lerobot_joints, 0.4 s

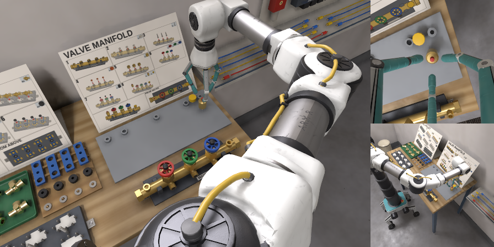R joints 63 61 -67 67 -101 84 -40, 566 -468 95, 0 0 -100, -72 -70 0, 41, tips 0 -26 200, 23 13 200, -23 13 200. Torso joints 511. Base. Camera 10 -193 769, 55 -20 -81, -38 -92 -3
{"j1.pos": 63.0, "j2.pos": 61.1, "j3.pos": -67.4, "j4.pos": 67.4, "j5.pos": -101.4, "j6.pos": 83.9, "j7.pos": -39.7, "grip.pos": 23, "thumb_x.pos": 0.0, "thumb_y.pos": -26.4, "thumb_z.pos": 199.7, "index_x.pos": 23.3, "index_y.pos": 13.1, "index_z.pos": 199.6, "middle_x.pos": -23.4, "middle_y.pos": 13.2, "middle_z.pos": 199.7, "t1.pos": 511.1, "forward.pos": 0.0, "left.pos": 0.0, "turn_left.pos": 0.0}

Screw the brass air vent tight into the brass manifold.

{"j1.pos": 62.7, "j2.pos": 60.7, "j3.pos": -67.5, "j4.pos": 66.9, "j5.pos": -101.7, "j6.pos": 83.1, "j7.pos": -40.4, "grip.pos": 23, "thumb_x.pos": 0.0, "thumb_y.pos": -26.6, "thumb_z.pos": 199.7, "index_x.pos": 23.6, "index_y.pos": 13.3, "index_z.pos": 199.7, "middle_x.pos": -23.3, "middle_y.pos": 13.1, "middle_z.pos": 199.9, "t1.pos": 511.1, "forward.pos": 0.0, "left.pos": 0.0, "turn_left.pos": 0.0}
